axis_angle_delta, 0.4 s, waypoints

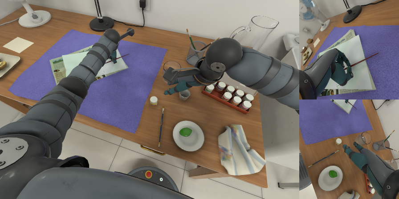R 380 -18 884, -28 -23 -93, 76 54 -36, 48, tips 69 88 87, 35 146 93, 6 155 100, -23 148 93, -49 124 82. L 582 393 769, -1 -1 -100, -49 -87 1, 0, tips 17 -37 106, 19 -53 108, 7 -45 65, -10 -41 58, -22 -41 52. Camera 121 23 1280, 50 17 -85, 32 -95 0

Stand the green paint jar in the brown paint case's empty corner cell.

right position: 0.0 0.0 0.0; thumb: 0.0 0.0 0.0; index: 0.0 -0.1 0.1; middle: 0.0 0.2 -0.2; little: 0.0 0.0 0.0
left position: -1.4 4.5 -0.3; rotation: 0.03 -0.01 1.00 11.7; gripper: 0.0; thumb: 0.0 -0.3 -0.1; index: 0.1 0.4 -0.2; middle: 0.0 0.0 0.0; ring: 0.0 0.0 0.0; little: 0.0 0.1 0.0
